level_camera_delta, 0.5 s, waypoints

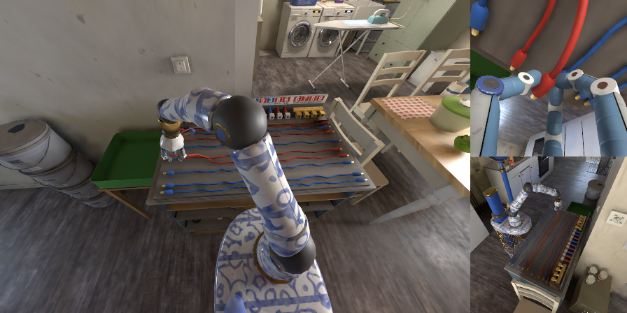R -272 559 418, -23 97 -1, 19 4 -98, 12, tips 0 -18 145, 11 9 142, 1 10 139. Base. Head -4 53. Camera 652, 0 80 60, 100 0 0

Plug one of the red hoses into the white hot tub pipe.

R638486533499547500512t500530481i472482477m518479479 B500500500
